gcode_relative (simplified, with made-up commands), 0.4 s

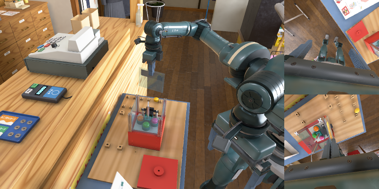R 309 -485 346, 0 -1 -100, -78 -63 0, 2. L 406 94 448, 0 0 -100, 0 -100 0, 110. Base. Camera 717 275 876, -34 -72 -61, -91 42 1

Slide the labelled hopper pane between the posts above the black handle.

T1 G91 G1 X8.4 Y21.1 Z-13.6 A-0.1 B0.2 C11.1 S0.0
